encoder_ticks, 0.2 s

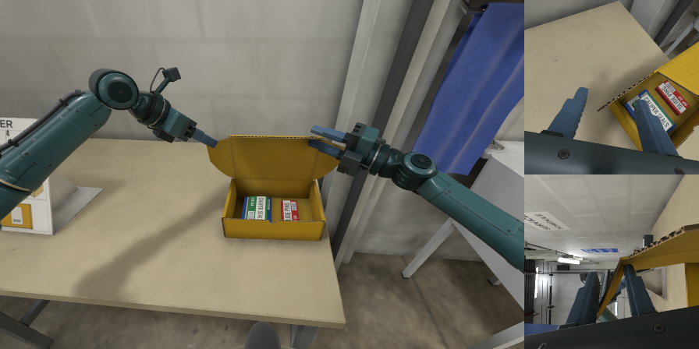R joints 45 51 -44 101 141 -23 7, 565 -125 241, 53 84 10, 20 -1 -98, 29. L joints 71 42 -49 93 79 -72 -5, 593 145 223, 48 -53 -70, -74 -67 0, 55. Torso joints 326. Base. Head 0 37. Camera 115 0 468, 80 0 -60, 0 -100 0
2562,2626,1544,3193,3655,1792,2129,29,2854,2522,1486,3107,2950,1233,1993,55,326,0,0,2048,2049,2470

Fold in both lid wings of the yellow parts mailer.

2455,2535,1671,3149,3651,1718,1931,26,2854,2521,1485,3105,2950,1233,1992,55,325,0,0,2048,2049,2470
